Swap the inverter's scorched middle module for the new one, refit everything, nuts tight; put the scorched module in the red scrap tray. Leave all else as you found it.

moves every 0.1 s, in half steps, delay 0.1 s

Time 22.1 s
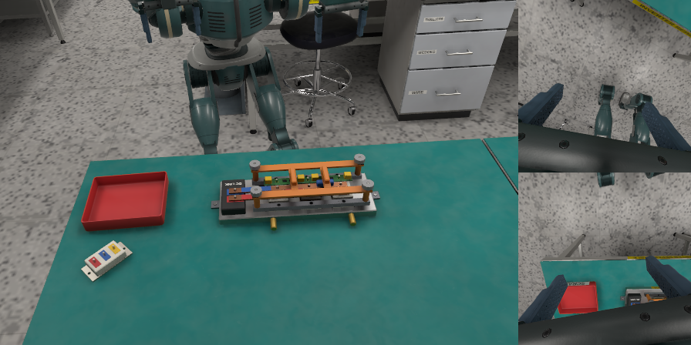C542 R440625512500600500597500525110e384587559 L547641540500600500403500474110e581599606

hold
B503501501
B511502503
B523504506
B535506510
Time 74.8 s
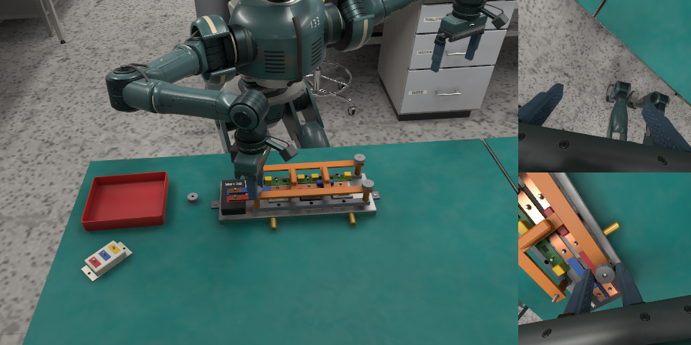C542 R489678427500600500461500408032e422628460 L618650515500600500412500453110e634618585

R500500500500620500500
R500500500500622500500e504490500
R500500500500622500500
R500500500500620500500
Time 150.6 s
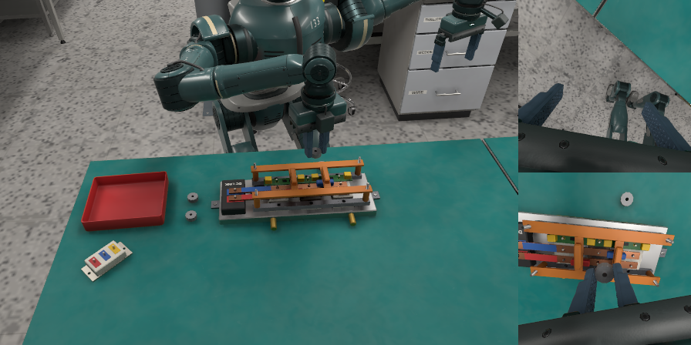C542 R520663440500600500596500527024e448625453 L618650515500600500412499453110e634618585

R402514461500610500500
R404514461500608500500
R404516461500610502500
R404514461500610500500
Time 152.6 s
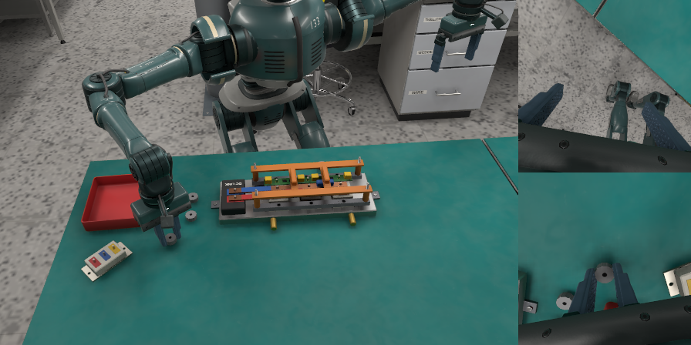C542 R441695408500600500418500443024e403638473 L618650515500600500412500453110e634618585

R500500500
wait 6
R500502500
R500504500
hold
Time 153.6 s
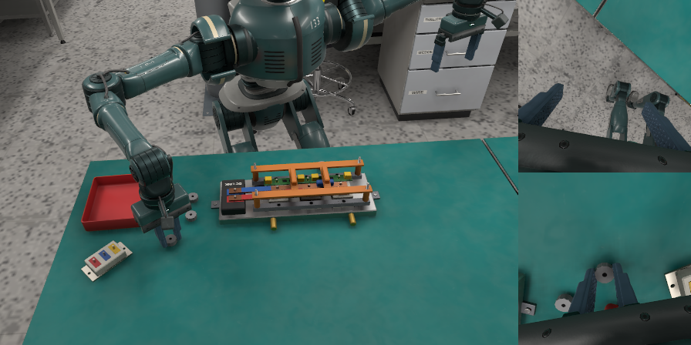C542 R441696408500600500418500442024e403639473 L618650515500600500412500453110e634618585

hold
R500504500
R500506500
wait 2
R500504502
R500500502500500500513
hold
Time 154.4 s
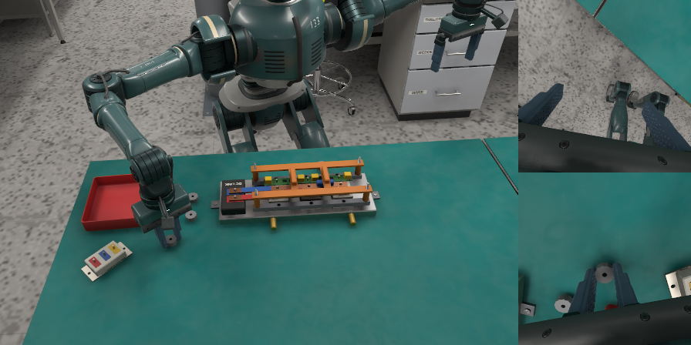C542 R441696408500600500418500442024e403639473 L618650515500600500412500453110e634618585

hold
hold
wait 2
R500482500
R502462500
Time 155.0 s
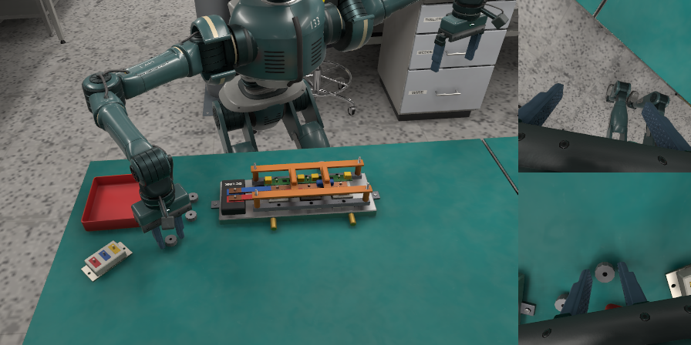C542 R441696409500600500418500442037e402639473 L618650515500600500412500453110e634618585

R508438502
R518426507500502500500
R541426516500508500500
R569436528500514500540
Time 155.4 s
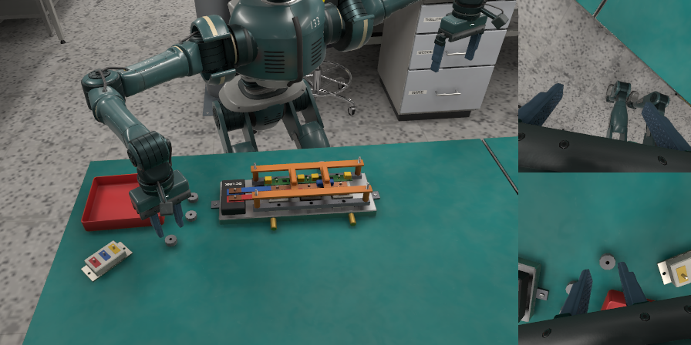C542 R443684409500600500418500443037e403636472 L618650515500600500412500453110e634618585

R586452535500518500540
R596464539502520500540
R598474539502520500540e537478474
R600476539500522500539e541474474
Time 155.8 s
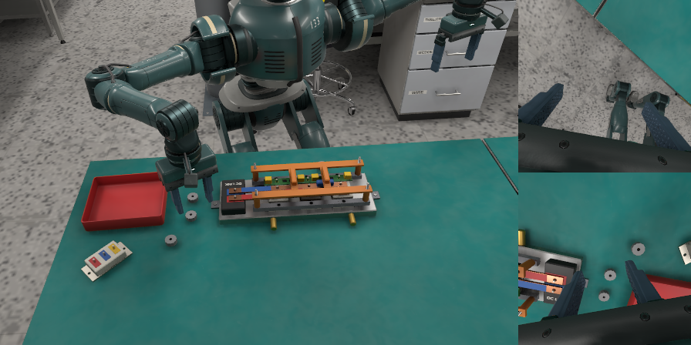C542 R459673416500600500412500453061e408633469 L618650515500600500412500453110e634618585

R600478539500524500500e547474472
R600478541502524498500
R600478539500524498500
R600478539500524500500
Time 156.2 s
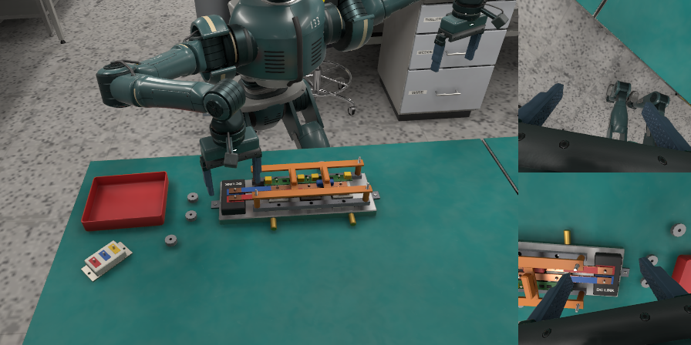C542 R480669424500600500405500468097e418627463 L618650515500600500412500453110e634618585

R600478541500522500500
R600480541500522500500
R600488539500520498500
R598498537502518498500e577478486
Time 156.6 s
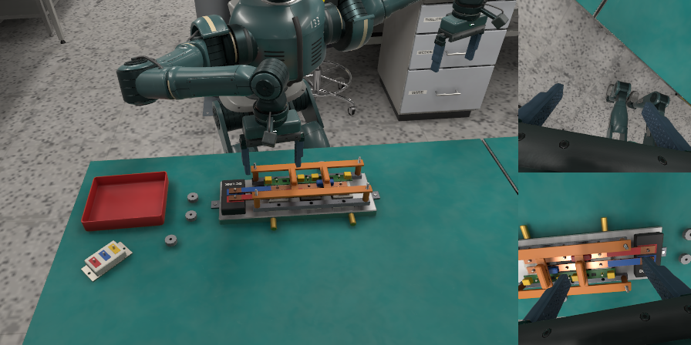C542 R499664431499600499402499482100e432623457 L618650515500600500412500453110e634618585

R580518532502514500500
R557536523500510500500
R529544512
R510540505
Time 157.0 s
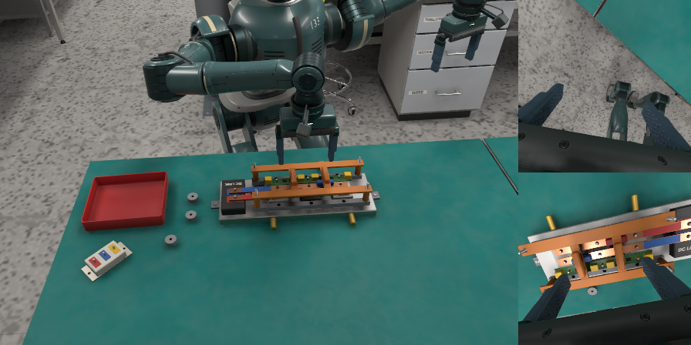C542 R519667439499600500400499495100e446620455 L618650515500600500412500453110e634618585

R500524500
hold
hold
R500500500
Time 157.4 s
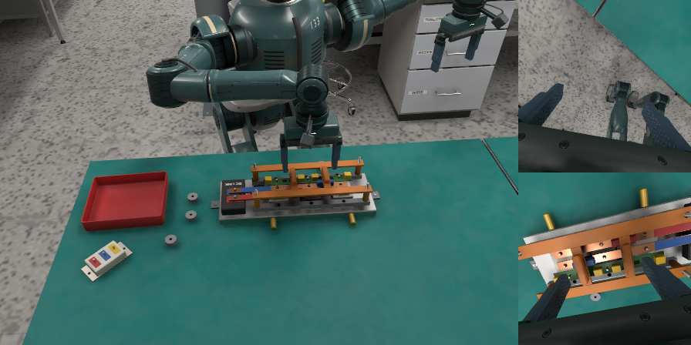C542 R520673440500600500400500495100e446623454 L618650515500600500412500453110e634618585

R500502500
R500506500
R500512500
R500518500
R500522500
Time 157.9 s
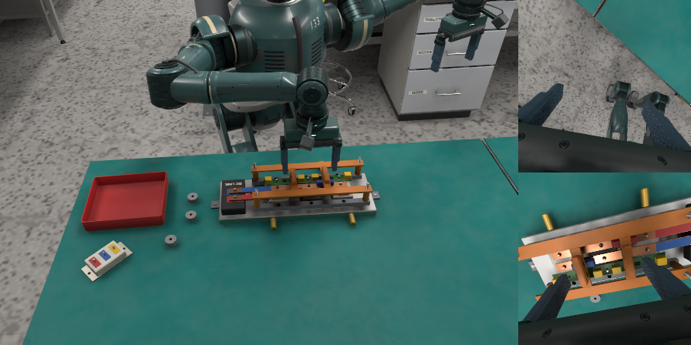C542 R520674440500600500400500495100e446623454 L618650515500600500412500453110e634618585

R500522500
R500516498
R500508498
hold
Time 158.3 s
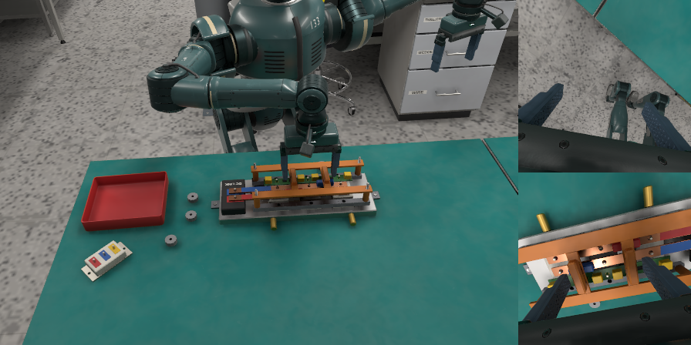C542 R520678439500600500400500495100e446625453 L618650515500600500412500453110e634618585

hold
R500500500500500500475
hold
hold
hold
